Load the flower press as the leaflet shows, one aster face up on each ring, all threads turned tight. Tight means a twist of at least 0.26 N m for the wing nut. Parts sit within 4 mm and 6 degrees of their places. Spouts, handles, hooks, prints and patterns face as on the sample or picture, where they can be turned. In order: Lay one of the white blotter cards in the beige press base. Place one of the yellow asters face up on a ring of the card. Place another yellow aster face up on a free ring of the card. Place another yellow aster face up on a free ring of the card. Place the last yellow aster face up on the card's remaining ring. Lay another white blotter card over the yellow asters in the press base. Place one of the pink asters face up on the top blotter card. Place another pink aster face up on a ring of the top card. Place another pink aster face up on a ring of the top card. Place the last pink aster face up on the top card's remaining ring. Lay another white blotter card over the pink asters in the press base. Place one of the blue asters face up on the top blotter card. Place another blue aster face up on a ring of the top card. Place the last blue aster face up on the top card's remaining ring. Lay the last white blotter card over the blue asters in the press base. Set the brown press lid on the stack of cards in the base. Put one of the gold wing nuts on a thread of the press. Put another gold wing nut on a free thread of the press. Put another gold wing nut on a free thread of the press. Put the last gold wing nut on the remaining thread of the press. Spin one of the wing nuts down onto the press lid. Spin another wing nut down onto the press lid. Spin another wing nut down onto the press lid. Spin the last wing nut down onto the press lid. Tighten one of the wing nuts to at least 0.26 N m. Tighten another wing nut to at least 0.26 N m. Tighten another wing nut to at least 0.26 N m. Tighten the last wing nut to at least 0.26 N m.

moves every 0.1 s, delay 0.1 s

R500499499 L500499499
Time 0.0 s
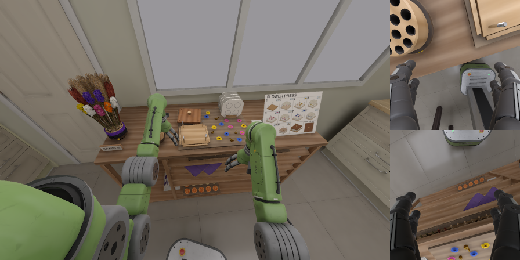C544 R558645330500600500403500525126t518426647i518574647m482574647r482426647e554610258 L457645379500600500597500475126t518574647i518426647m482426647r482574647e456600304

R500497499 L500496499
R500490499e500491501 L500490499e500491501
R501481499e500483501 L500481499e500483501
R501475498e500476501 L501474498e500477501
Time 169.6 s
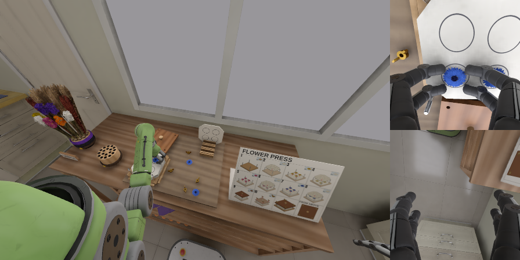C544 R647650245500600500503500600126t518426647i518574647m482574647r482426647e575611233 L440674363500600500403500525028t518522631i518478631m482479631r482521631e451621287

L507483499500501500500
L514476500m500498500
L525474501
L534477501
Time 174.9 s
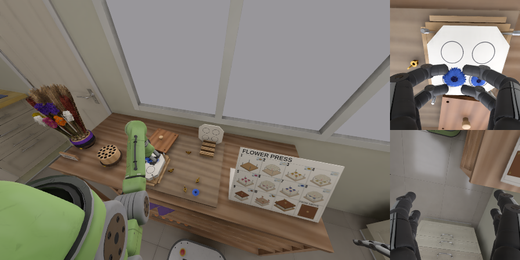C544 R647650245500600500503500600126t518426647i518574647m482574647r482426647e575611233 L436663354501600500403501526020t518518631i518482631m482482631r482518630e450617280

L471507494
L482504495
L491501497
hold
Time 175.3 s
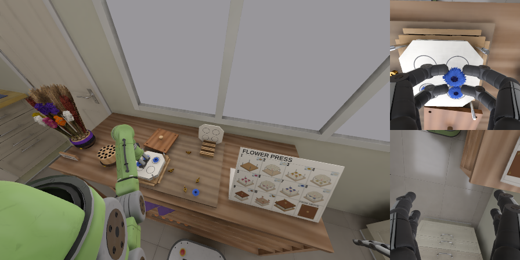C544 R647650245500600500503500600126t518426647i518574647m482574647r482426647e575611233 L421666351501600500403501526020t518518631i518482631m482482631r482518630e447619280

hold
L500500499
hold
L500502499
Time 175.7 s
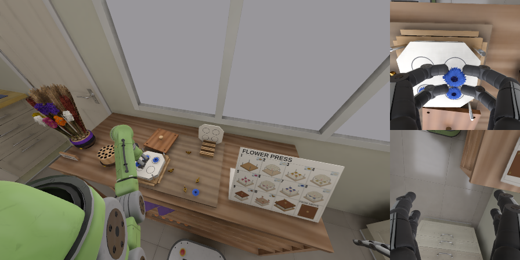C544 R647650245500600500503500600126t518426647i518574647m482574647r482426647e575611233 L420666351500600500403500526020t518518631i518482631m482482631r482518630e446619280

L500505499
L500509499500499500500
L500512499
L500514499
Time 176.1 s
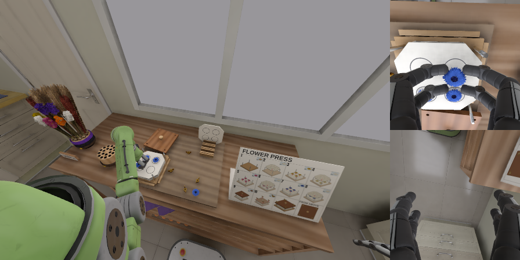C544 R647650245500600500503500600126t518426647i518574647m482574647r482426647e575611233 L420669351500600500403500525020t518518631i518482631m482482631r482518630e446620280

L500513499
L500509499
L499505499t500502500i500497500m500497500r500503501
Lt500503500i500496500m500496500r500504501
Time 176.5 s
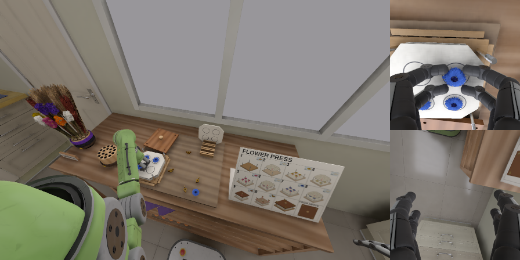C544 R647650245500600500503500600126t518426647i518574647m482574647r482426647e575611233 L420674351500600500403500525020t518518631i518482631m482482631r482518630e447622280

Lt500503500r500504500
Lr500502500
hold
hold
